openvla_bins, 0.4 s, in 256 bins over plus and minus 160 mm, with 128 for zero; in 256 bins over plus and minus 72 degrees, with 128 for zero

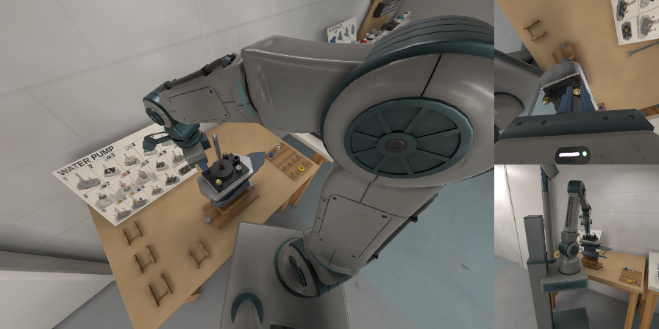R -137 1 518, 9 54 84, -41 -75 53, 12. Base. Head 9 55. Camera 739, 0 -58 -82

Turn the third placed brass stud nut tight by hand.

128 127 129 128 177 198 22 128 128 128 128 128
